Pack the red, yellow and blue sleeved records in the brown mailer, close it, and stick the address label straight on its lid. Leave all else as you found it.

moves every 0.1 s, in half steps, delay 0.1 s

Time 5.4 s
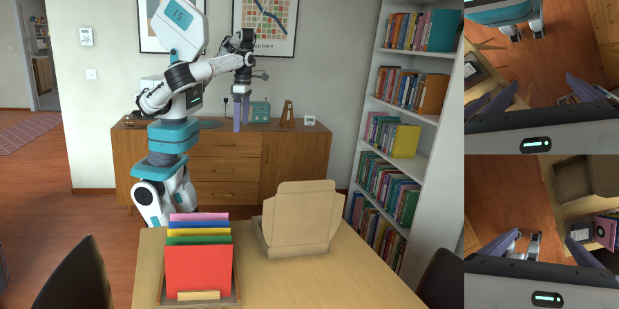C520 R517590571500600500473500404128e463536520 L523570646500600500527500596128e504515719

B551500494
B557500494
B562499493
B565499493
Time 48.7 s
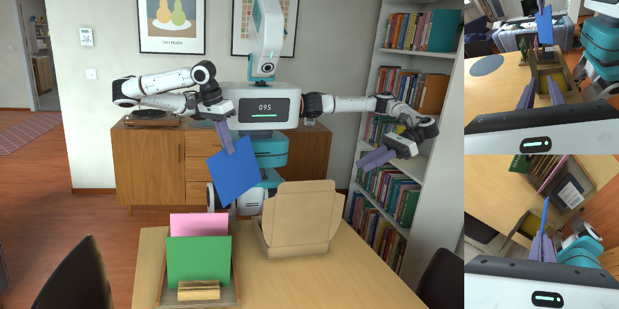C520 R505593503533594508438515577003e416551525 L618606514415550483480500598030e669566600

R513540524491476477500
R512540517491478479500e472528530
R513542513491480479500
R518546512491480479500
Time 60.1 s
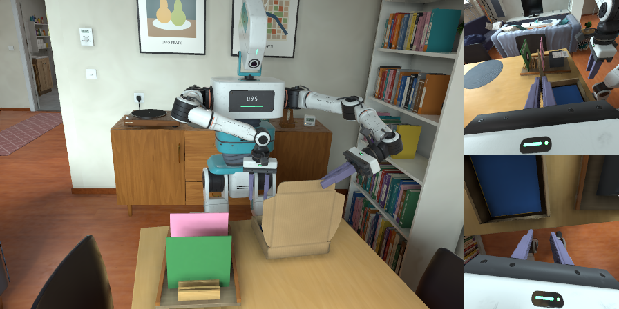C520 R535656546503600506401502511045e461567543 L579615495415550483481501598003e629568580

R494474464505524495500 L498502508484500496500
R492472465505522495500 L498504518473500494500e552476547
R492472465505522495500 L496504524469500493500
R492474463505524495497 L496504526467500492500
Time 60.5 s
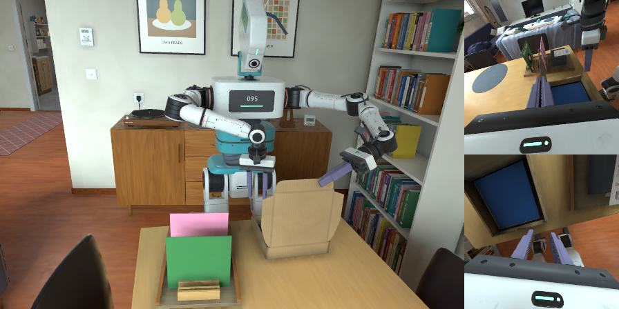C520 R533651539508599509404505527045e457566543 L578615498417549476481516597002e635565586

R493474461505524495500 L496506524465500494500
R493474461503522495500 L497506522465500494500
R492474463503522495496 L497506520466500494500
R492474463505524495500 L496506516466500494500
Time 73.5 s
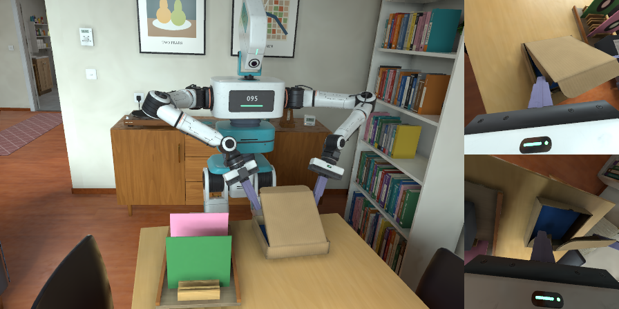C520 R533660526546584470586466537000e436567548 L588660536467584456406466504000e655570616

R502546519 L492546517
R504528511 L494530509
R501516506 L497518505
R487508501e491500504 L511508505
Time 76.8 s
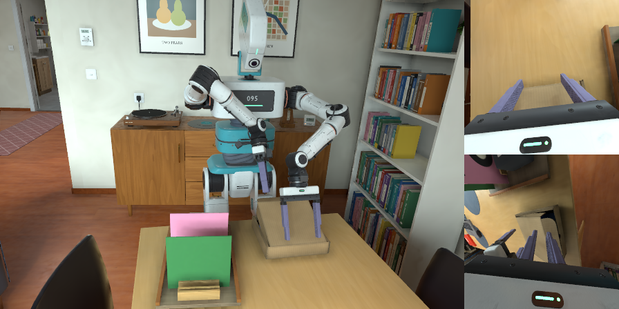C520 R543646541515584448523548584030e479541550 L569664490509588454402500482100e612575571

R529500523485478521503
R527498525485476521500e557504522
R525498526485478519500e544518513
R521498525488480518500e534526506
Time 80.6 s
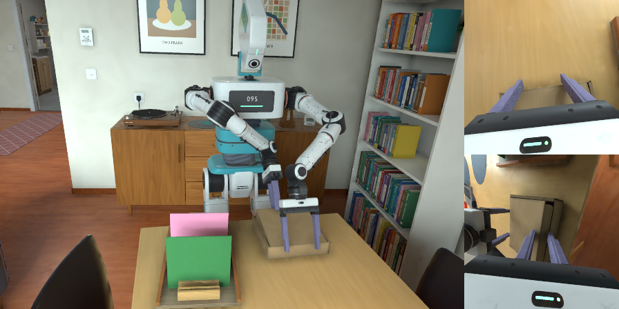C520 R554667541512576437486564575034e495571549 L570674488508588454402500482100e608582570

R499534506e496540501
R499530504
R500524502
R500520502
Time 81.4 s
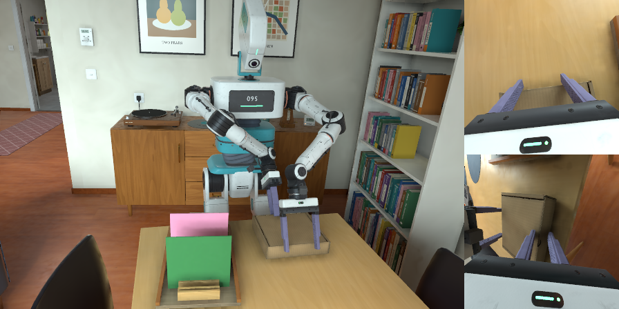C520 R553675543512576436486565575034e495580550 L570675488508588454402500482100e608582570

R487458509507490504497 L511444515510500502460
R480446506513484505500 L520426521516500502460
R472448506517478508496 L526426531524500504460
R470446503519474509500 L528428531526500504460
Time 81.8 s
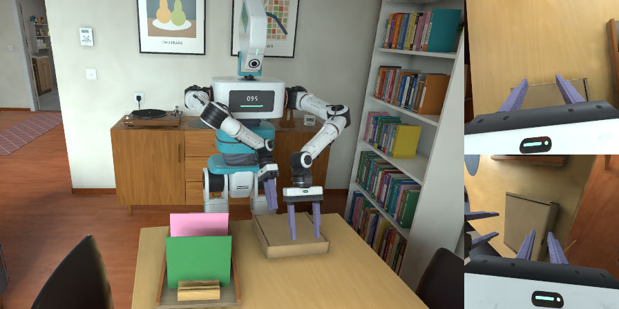C520 R549664544516582445475557578030e486569546 L573661493507593465402500482060e614573572

R470446505519474509500 L524438528521500505460
R468448505517474508500 L514464518514500503460
R470450505517474508497 L505488505506500501462
R472452504517476506500e435442507 L500500500
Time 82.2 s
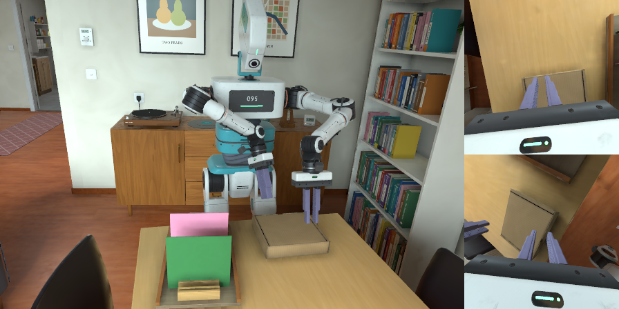C520 R543654545520589458458546578026e473558544 L577652497504597475402500483009e617569573

R474458504517478506500
R485474503509486504500
hold
hold
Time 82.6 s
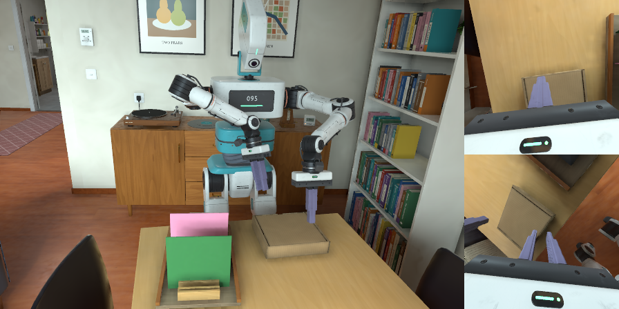C520 R539647546522593469446538575027e461548546 L577652497504597475402500482000e617569573

hold
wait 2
R501502504502502500500
R501506513507502497500
R505514524512502495500e492506498
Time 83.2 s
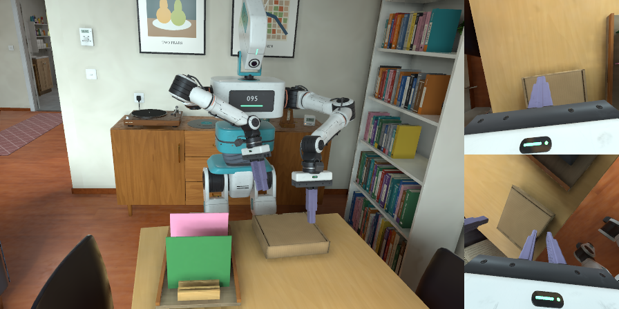C520 R539647546522593470447537576027e462548546 L577652497504597475402500482000e617569573

R508520537519502490500e492512498
R513522550526504488500e487520495
R516522563532508485500e485526494
R522520573539510483500e482526496
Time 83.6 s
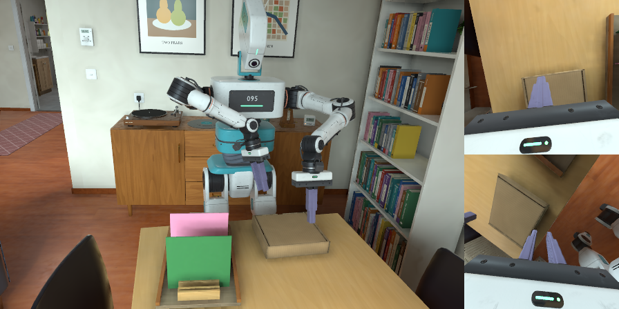C520 R541651554527595482451530582027e459551545 L577652497504597475402500482000e617569573

R526516580544512480500e479530495
R529508587549516475500e474536498
R534496590554520474500e470538497 Le498494500
R539482587556524470500e469542499
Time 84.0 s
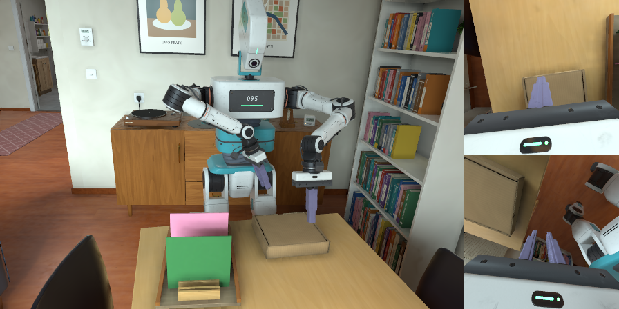C520 R547654575544589513464504593027e454560544 L577652497504597475402500482000e617569573

R543466580559528469500e467544500
R546456566563532468500e462548503
R547444546566538466500e462552505
R544436521566544466500e463550510
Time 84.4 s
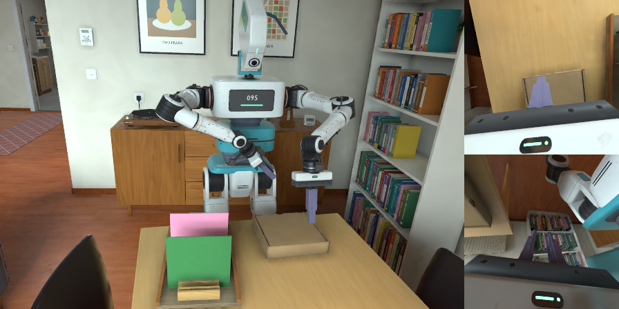C520 R557646590569563536483466592027e446571545 L577652497504597475402500482000e617568573

R540430495564550466500e460552513
R530434470563554468500e459554517
R518442443563558468500e458556521
R501456418559562469500e460552523
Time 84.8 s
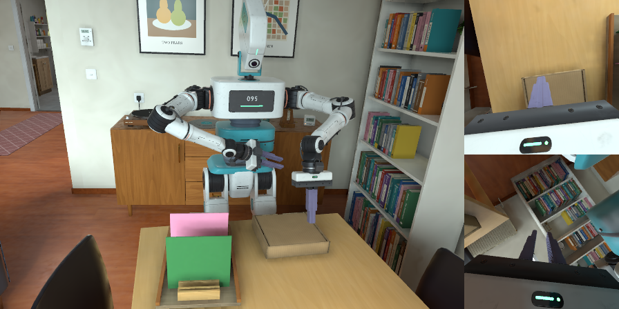C520 R564633589591531529500431573027e440578547 L577652497504597475402500482000e617568573

R481474399555566474500e461546526
R461492388553568478500e459542527
R439510383548570481500e462542530
R419530382543570483500e464538531
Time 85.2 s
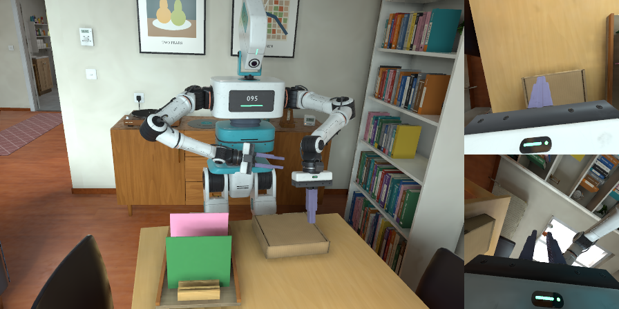C520 R558627564598506482511405528027e428591554 L577652497504597475402500482000e617568573

R400546392538570488500e466534531
R384556407535570492500e468530531
R372562422530568497500e468526531
R366564439525564500500e472524530
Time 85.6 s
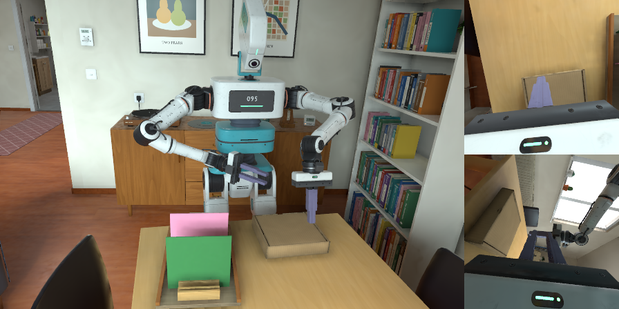C520 R535638542576511436508401493027e421597562 L577652497504597475402500482000e617568573

R364562457522560503500e477520527
R366558474517554506500e478516525
R374550486515550508500e480514524
R384540497512544509500e485510521
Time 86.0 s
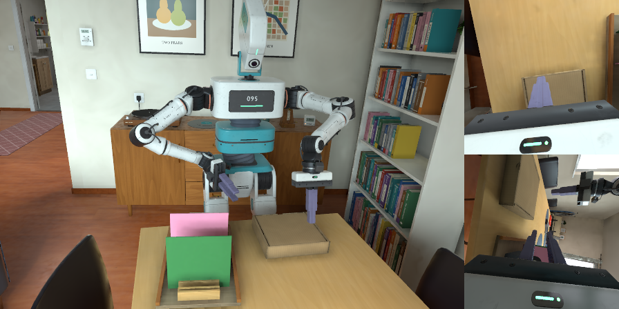C520 R509650534547523415505403477027e416599566 L577652497504597475402500482000e617568573

R398532505508538510500e486508517
R414526508506532510500e490510516
R430520510504524507500e491506512
R449514508505518505500
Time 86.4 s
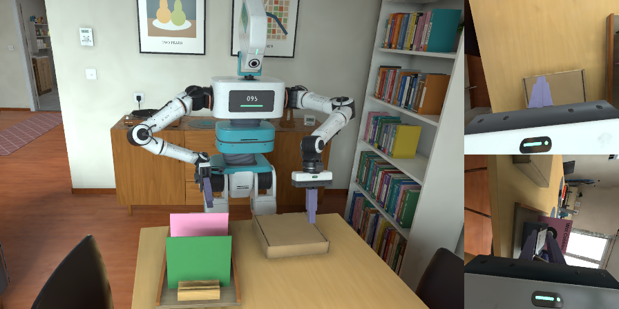C520 R483659536516532407503405468027e412601572 L577652497504597475402500482000e617568573

R468506505503512505500
R485502503
R496502501500502500500
R500500500500502500500
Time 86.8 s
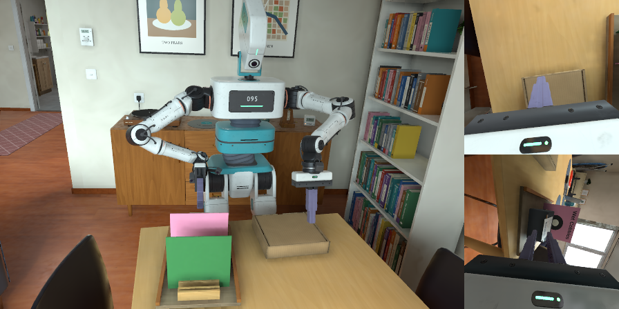C520 R477660537509534406503406466027e411601573 L577652497504597475402500482000e617568573

hold
R502500500
R502504490
R503510470e493496504
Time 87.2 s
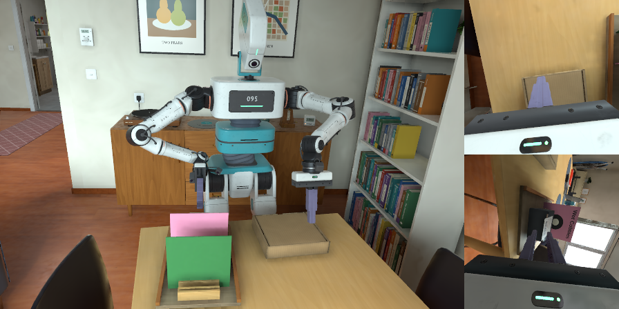C520 R477660537508534406503406466027e411602573 L577652497504597475402500482000e617568573

R505512454e487496509
R504508448e487498513
R504504450
R503502460
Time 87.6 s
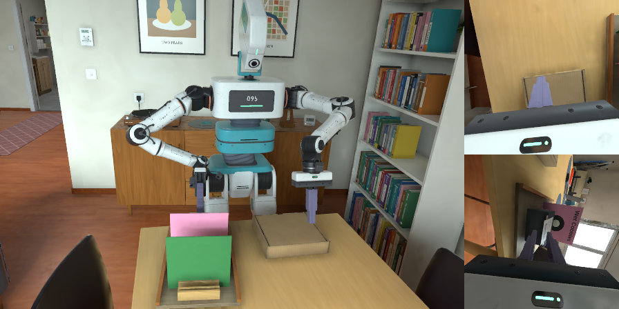C520 R478662528508534406503406466027e410602574 L577652497504597475402500482000e617568573

R502498474
R500500490
R500500498
hold
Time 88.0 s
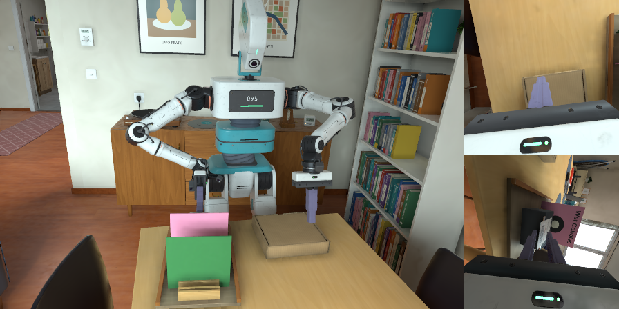C520 R478662522508534406503406466027e410601574 L577652497504597475402500482000e617568573

R500500500500498500474
hold
R500500500500500500500
hold
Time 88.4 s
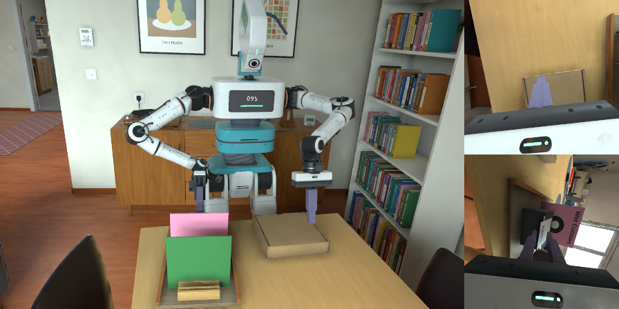C520 R478662522508534406503406466027e409600574 L577652497504597475402500482000e617568573

hold
hold
hold
hold
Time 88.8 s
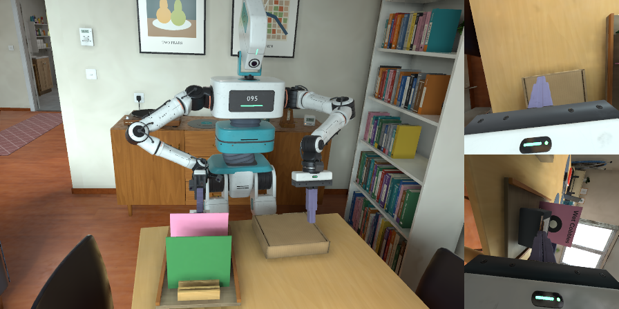C520 R478661521508532406503405468000e409600574 L577652497504597475402500482000e617568573

hold
R501496506
R500480510
R505454515
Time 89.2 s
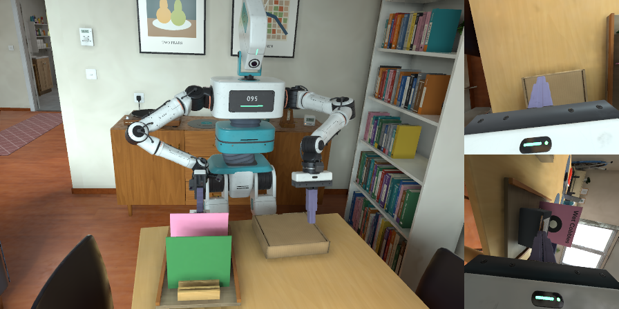C520 R479660522508534406503406466000e409600574 L577652497504597475402500482000e617568573

R511438515
R537450509502498500500e518494477
R565468503
R586484500502498500500
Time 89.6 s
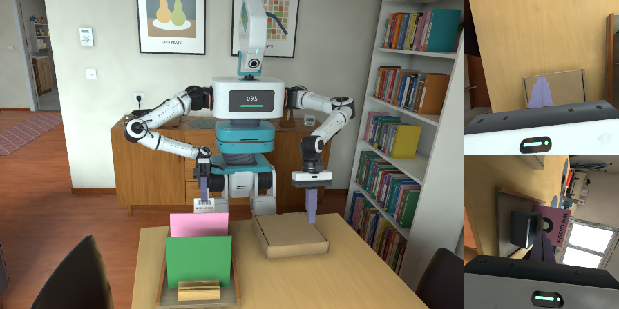C520 R487648524509535407503406465000e412599570 L577652497504597475402500482000e617568573

R597492500502498500500
R599496499502496500500e593540456
R599496499502496500500e594532461
R599496499502496500500e594528469
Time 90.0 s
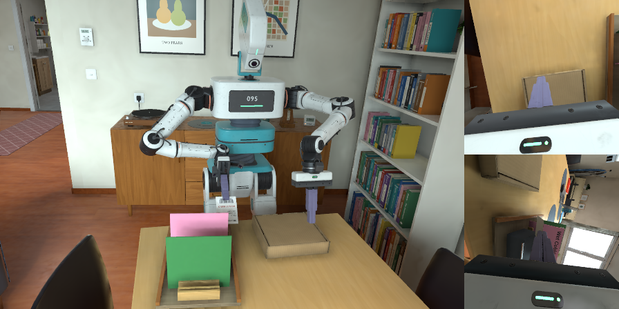C520 R505647524511536408504407464000e427606562 L577652497504597475402500482000e617568573

R601498499502496500500e594526477
R601502499502496499500e592522485
R599506499502496499500e589518490
R599508499502496500500
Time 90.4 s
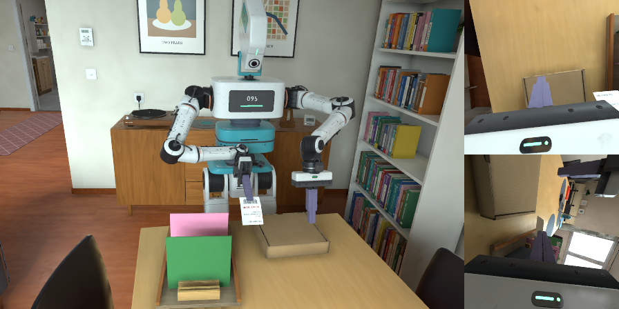C520 R528647524513538408505407462000e448612557 L577652497504597475402500482000e617568573

R599510499504496501500
R599510499
R597508498502496499500e580504509
R588508500502494499500e570498508
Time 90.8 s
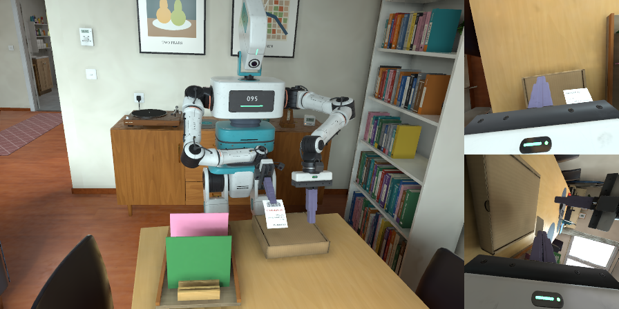C520 R550650523514540409507408461000e468616557 L577652497504597475402500482000e617568573

R572506499
R541502500
hold
hold
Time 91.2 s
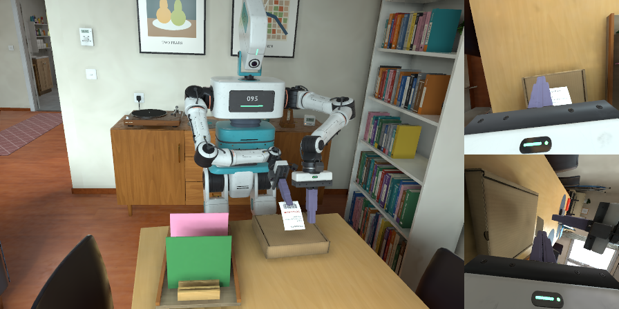C520 R563650523516540410507409460000e481616560 L577652497504597475402500482000e617568573

R498502500500498500500
hold
hold
R500516502 L490510508
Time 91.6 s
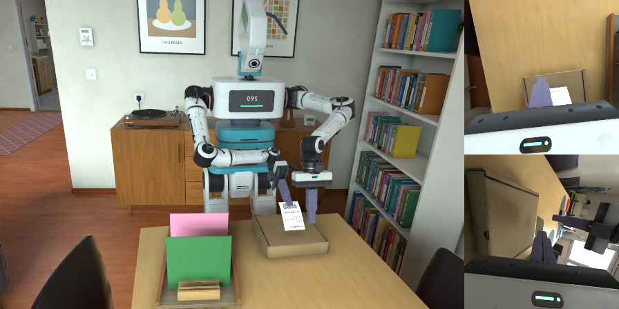C520 R562651523517541410507409460000e480616560 L577652497504597475402500482000e617568573

R500534502 L480522516
R500532502500498500500 L477528519
R500522502 L477526519
R498522508 L475526519
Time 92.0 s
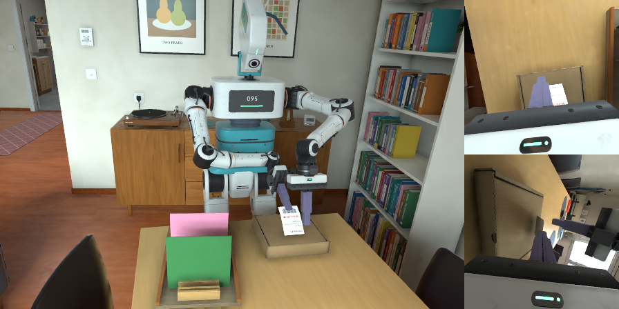C520 R562656524517540410508409460000e480618561 L573657500504597475402500482000e616569573

R497526514 L475526519
R496526516 L475524517
R497526514 L477526517
R499526512 L482530514
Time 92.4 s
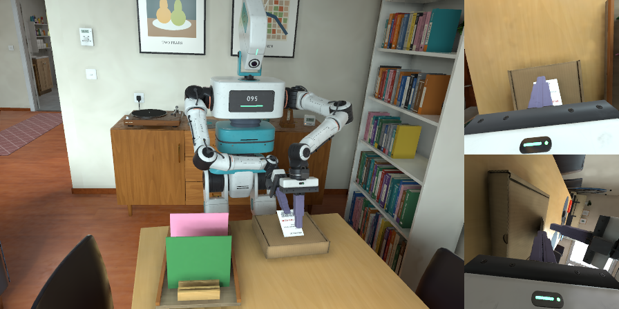C520 R561663527517540410508409460000e480621564 L567663505504597475402500482000e614572572

R500524508 L489532512
R499518506 L494530509
R499514504 L497528505
L500522502
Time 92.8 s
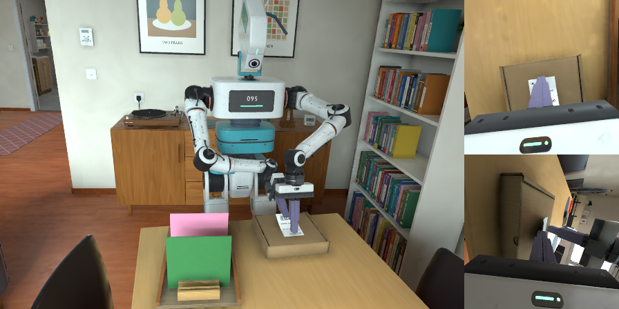C520 R561666528517540410508409460000e480622565 L565669507504597475402500482000e613575571

L500516500
L500508500
hold
hold
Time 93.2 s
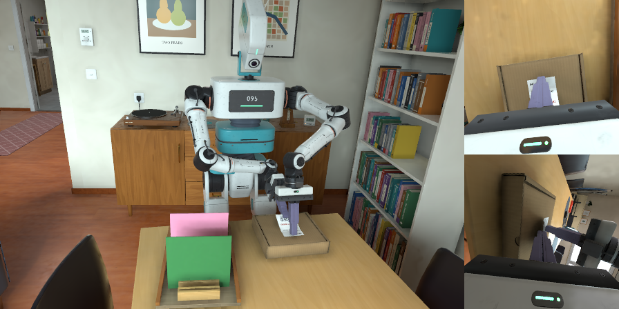C520 R561667528517540410508409460000e480623565 L565671507504597475402500482000e613577571

R500500500500500500512
hold
hold
hold
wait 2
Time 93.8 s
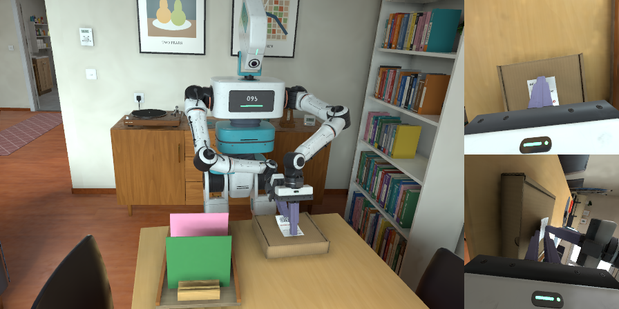C520 R561667528517540410508408460012e480623565 L565671507504597475402500482000e613577571

R499500506e503496497
R496500516
R494500525
R494500535
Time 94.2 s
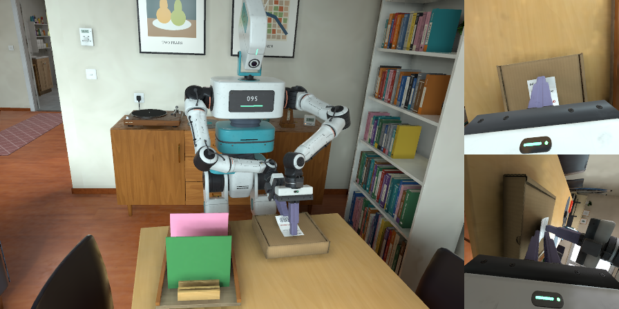C520 R561667530518540410508408460012e480623565 L565671507504597475402500482000e613577571

R484490531500500500510 L500498502
R470476522 L499484506
R455464510500502500521 L496478524
R444456501 L490490549
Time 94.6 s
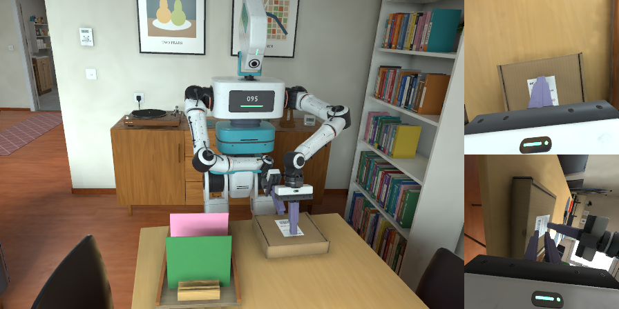C520 R556663537518541410508409460032e476623565 L565669508504597475402500482000e614575572

R437456489500500500507e443476470 L492510550
R431462478e436468468 L495524528
R429464469500502500508 L498522508
R431462469 L500510500
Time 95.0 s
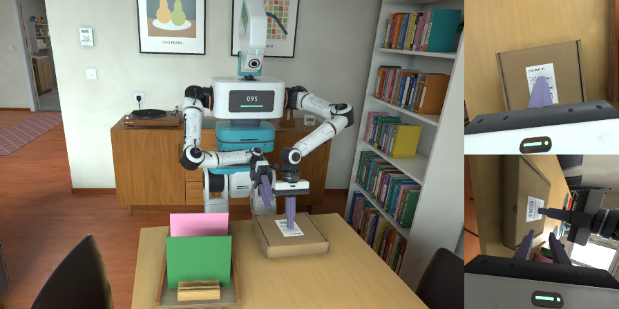C520 R541654534518541411507409460048e461617559 L563671516504597475402500482000e616575573

R431464469500500502507 L500498502
R429464469 L499482506
R433464472498502500505 L497476522
R442468476e435462495 L490490549
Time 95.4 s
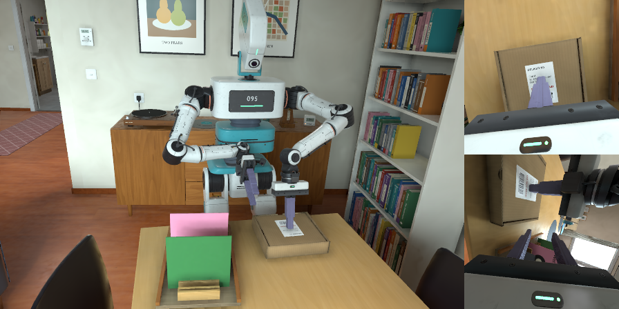C520 R528647528518541411508409459055e448612556 L563670517504597475402500482000e617575573

R461478483 L490510551
R481492491 L496524526
L500524508
R502500500500500500500 L500512502
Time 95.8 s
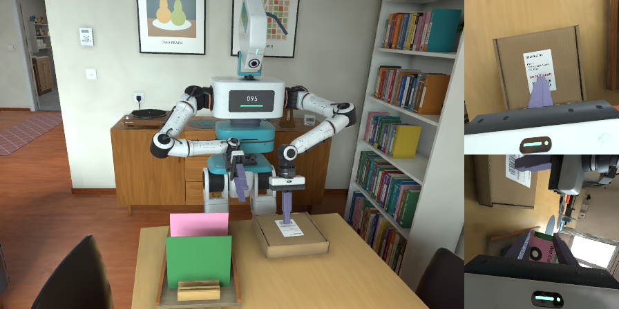C520 R519642524517541410507409460060e438606556 L562671525504597475402500482000e619575574

L500506500
hold
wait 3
R499502498
hold
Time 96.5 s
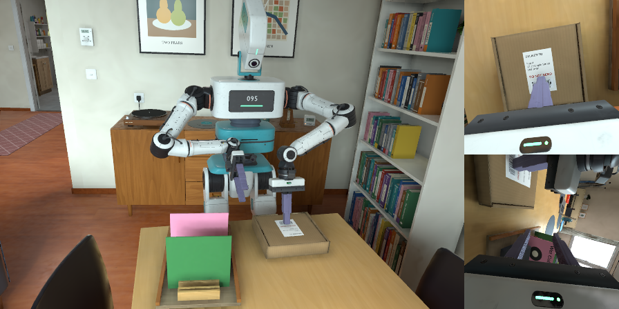C520 R519642524517541410507409460060e438606556 L562671525504597475402500482000e619575574

R500502498
hold
hold
L502484500e504480501
L507460504500500500516e511468505
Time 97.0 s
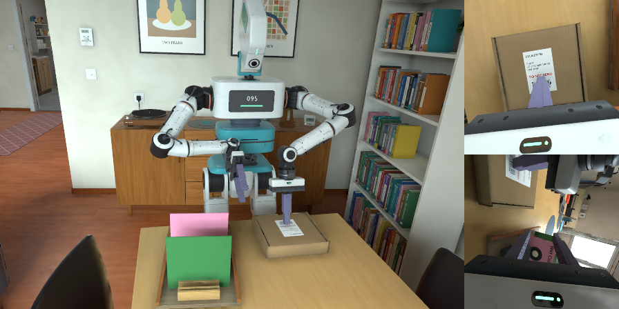C520 R519642524517541410507409460060e438606556 L562670526504597475402500482000e619573574

L522438509
L537432517500500500532
R500500500 L547430519
L550432522500500498537
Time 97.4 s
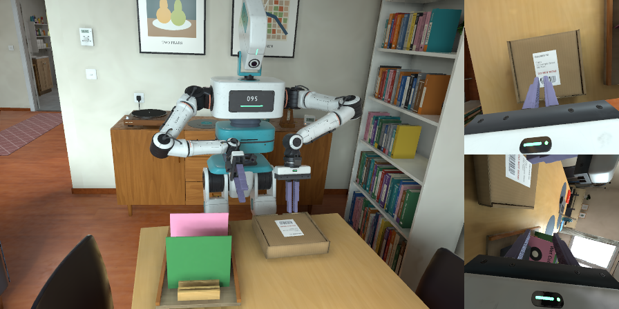C520 R519642524517541410507409460060e438606556 L568658528504597474402500482023e625567578

L552434523
L550436522502498500511
L544442521
L537452517e527474535
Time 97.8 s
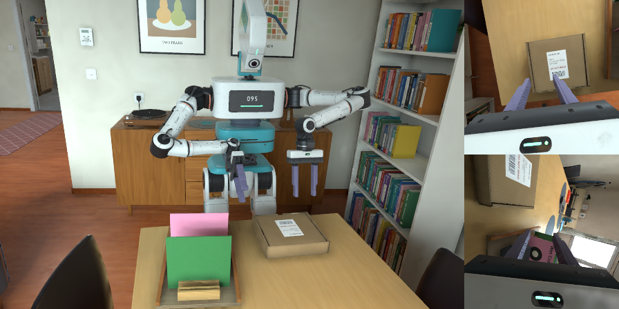C520 R519642524517541410507409460060e438606556 L580642534504597474402500482060e638558590

L520474509
L507494504
hold
hold
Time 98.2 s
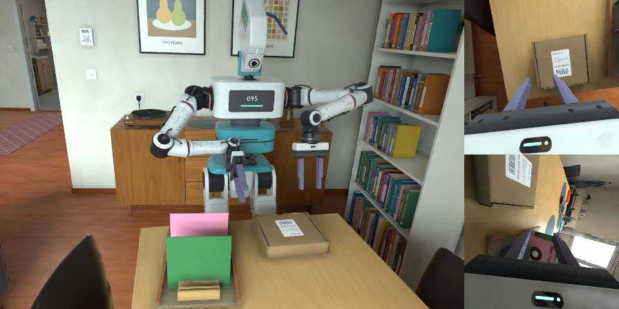C520 R519642524517541410507409460060e438606556 L583638535504597475402500482060e640556593

hold
hold
hold
hold
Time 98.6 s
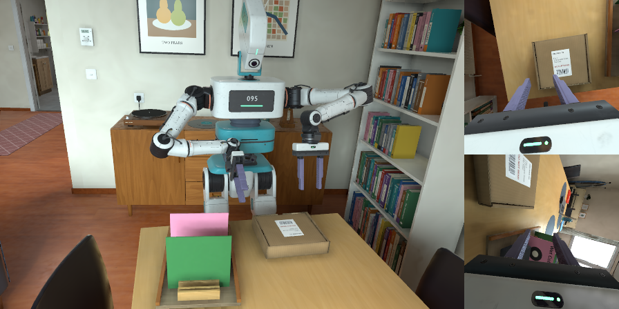C520 R519642524517541410507409460060e438606556 L583638535505597475402500482060e640556593

hold
hold
hold
hold
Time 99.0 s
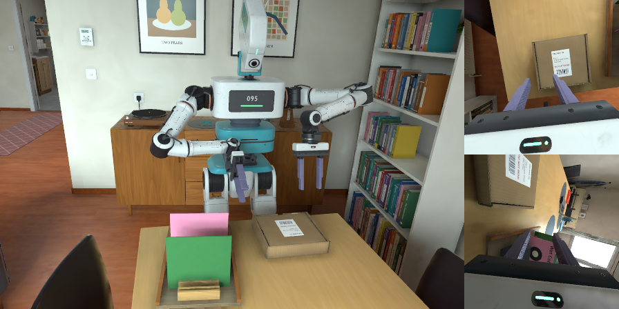C520 R519642524517541410507409460060e438606556 L583638535505597475402500482060e640556593

done
